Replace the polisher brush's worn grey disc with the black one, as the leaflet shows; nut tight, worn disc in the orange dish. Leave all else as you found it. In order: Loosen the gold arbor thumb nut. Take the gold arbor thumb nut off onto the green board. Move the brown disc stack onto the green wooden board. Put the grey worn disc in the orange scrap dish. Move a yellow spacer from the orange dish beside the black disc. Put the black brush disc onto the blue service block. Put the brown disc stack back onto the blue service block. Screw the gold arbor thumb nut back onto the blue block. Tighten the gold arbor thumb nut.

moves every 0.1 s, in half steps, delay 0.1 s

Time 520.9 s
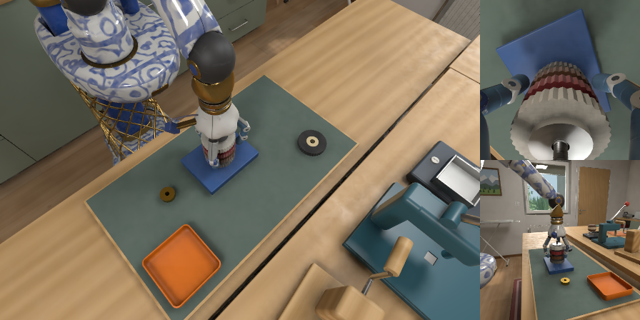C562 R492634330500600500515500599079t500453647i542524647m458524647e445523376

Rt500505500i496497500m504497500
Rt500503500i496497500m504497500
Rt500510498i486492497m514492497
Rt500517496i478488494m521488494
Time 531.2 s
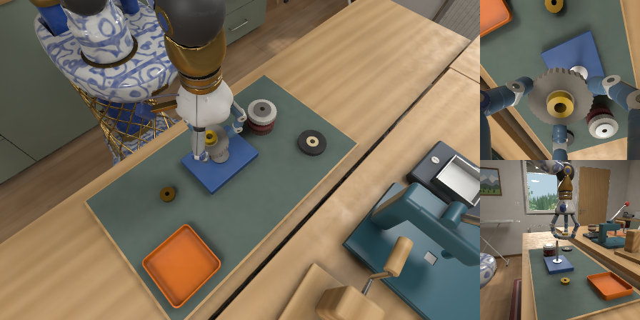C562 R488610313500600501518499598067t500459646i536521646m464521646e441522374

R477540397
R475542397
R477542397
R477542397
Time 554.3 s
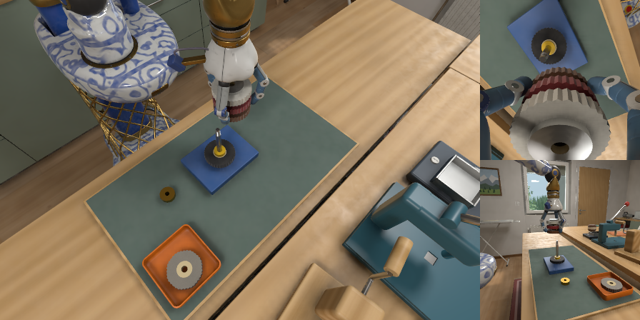C562 R498605337501600500528500596069t500458646i536522646m463521646e440516388

R476510474
R482520480
R490526488
R496528494i479486493m523488493
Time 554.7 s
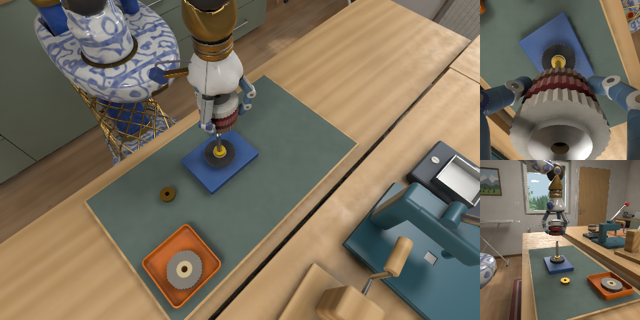C562 R492606331500600500528500596069t500458646i536522646m463521646e439516386

R498518499
hold
hold
hold
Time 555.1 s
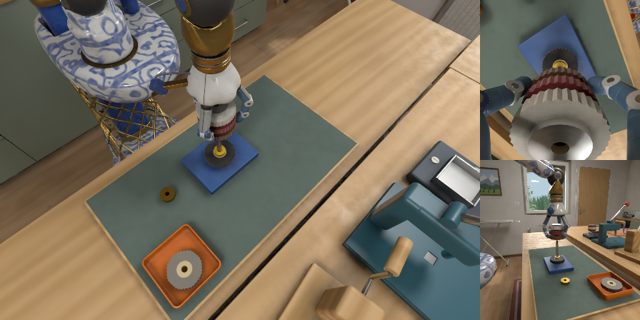C562 R492610330500600500528500596069t500458646i536521646m463521646e439517384

R500512500
R498524499
R498532499
R500536500
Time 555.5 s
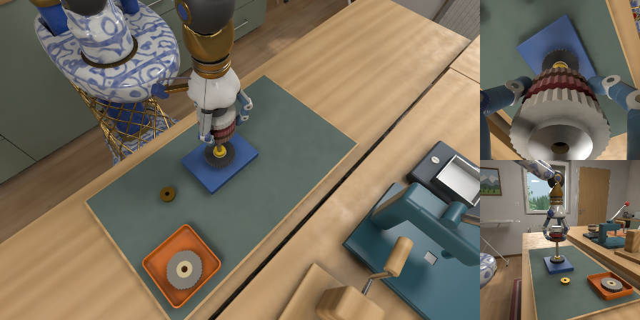C562 R492614330500600500528500596069t500458646i536521646m463521646e440518384

R500536500
R500538500
R500544500
R500546500
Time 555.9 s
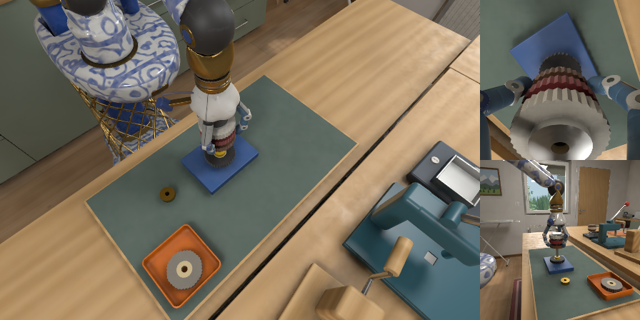C562 R492622330500600500528500596069t500458646i536521646m463521646e442519382

R500546500
R500544500
R500536500
R500524500
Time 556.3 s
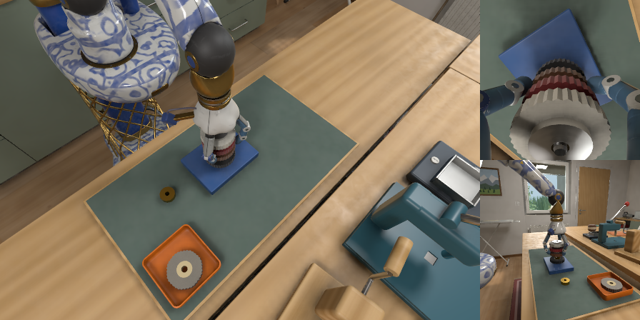C562 R492632330500600500528500596069t500458646i537521646m464522646e445522379

R499512502
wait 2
Rt500512498i483490496m517490496
Rt500504499i494497499m506497499
R500498500t500499500i501500500m500501500
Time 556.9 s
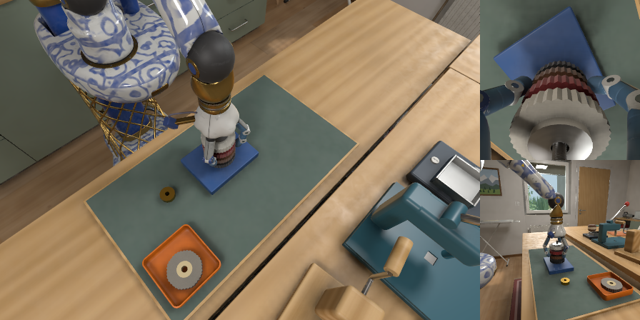C562 R492635330500600500528500596069t500457646i537521646m463521646e446523378

R500494500t500499500i501501500m499501500
R500476500t500499500i501501500m499501500
R500452500t500498500i501501500m498501500
R498428499t500495500i505503500m495502500
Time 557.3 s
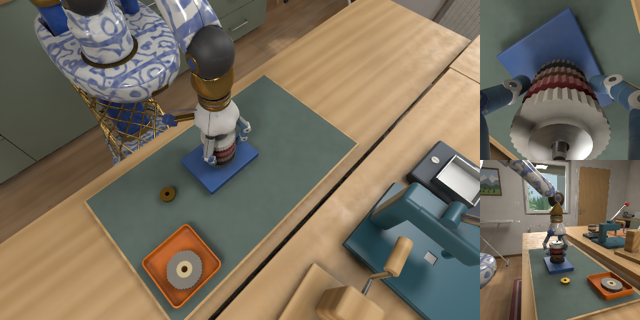C562 R492631330500600500528500596074t500455646i539523647m461523646e446523378

R498416499t500493500i507504500m494503500e479478526
R498418499t500495500i505503500
R498426495
R483446483
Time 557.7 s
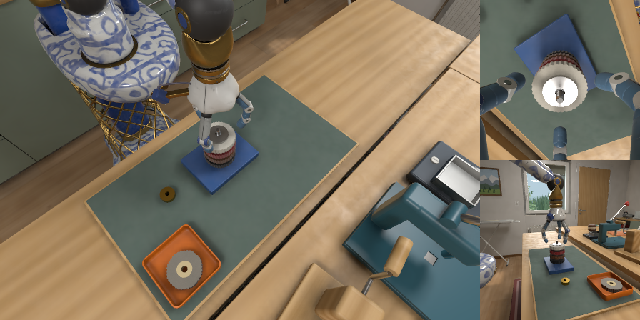C562 R491614330500600500528500596086t500449646i544526647m456525646e441518384

R466464472
R445484454
R427502438
R419520431
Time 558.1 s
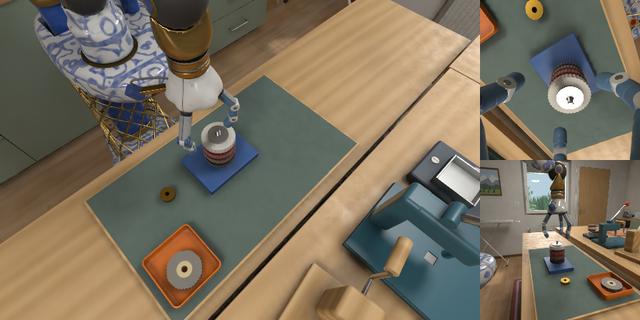C562 R483608323500600500528500596087t500448646i545526647m456526646e436516384

R422536434
R432556442
R443572453
R459586467
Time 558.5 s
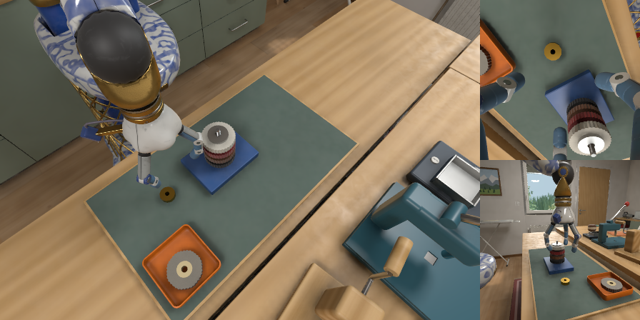C562 R467617309500600501528499596087t500448646i545526647m456526646e434519376

R474592479
R489578489
R497556497e519520484
R499528502e515510495
